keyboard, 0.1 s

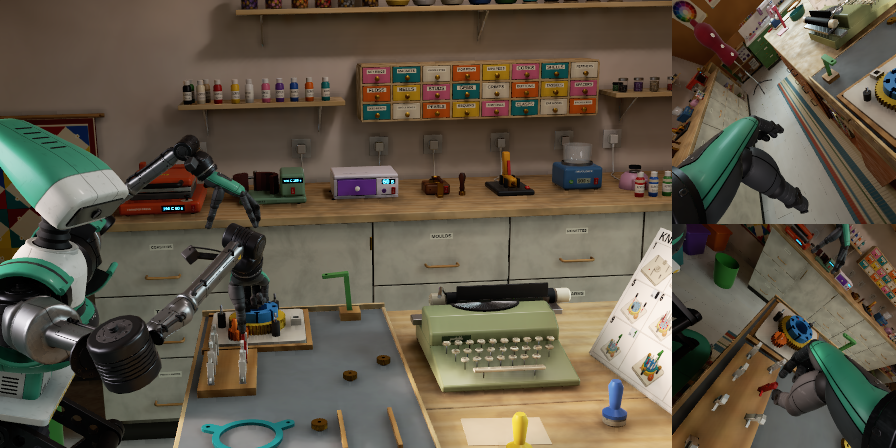R -199 589 1631, 0 100 0, -8 0 100, 9, tips 15 29 125, 16 64 126, 6 43 74, -10 40 66, -21 39 60. L -273 501 2129, 0 100 -1, -100 0 -8, 96, tips 15 12 123, 21 -106 124, 4 -106 125, -13 -107 122, -28 -104 102. Base. Camera 701, 0 23 97, 100 2 0

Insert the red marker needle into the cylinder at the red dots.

R> f4
